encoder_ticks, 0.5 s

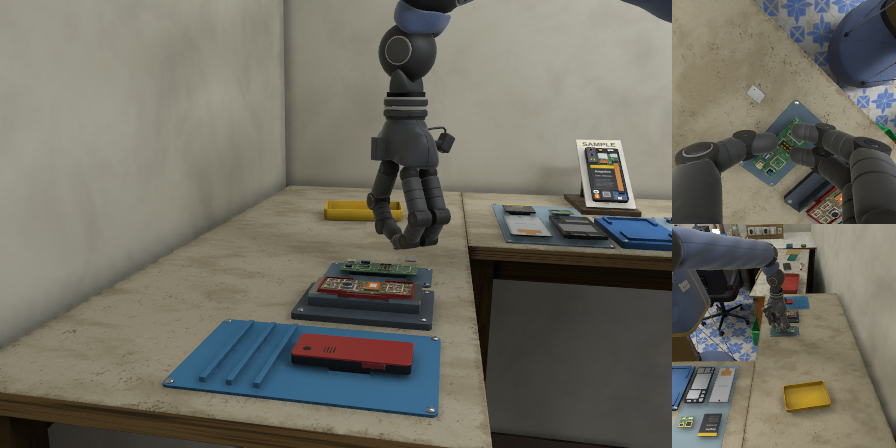R joints 130 39 -127 121 -67 21 36, 653 -224 43, 0 0 -100, -64 77 0, 13, tips 0 -19 158, 15 17 160, -15 17 160. Torso joints 463. Camera 572 552 251, 22 -95 -23, -97 -22 1
3525,2497,607,3427,1286,2282,2462,13,0,-19,158,15,17,160,-15,17,160,463

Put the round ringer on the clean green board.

3512,2427,621,3401,1316,2292,2273,14,0,-19,158,15,17,160,-15,18,160,463
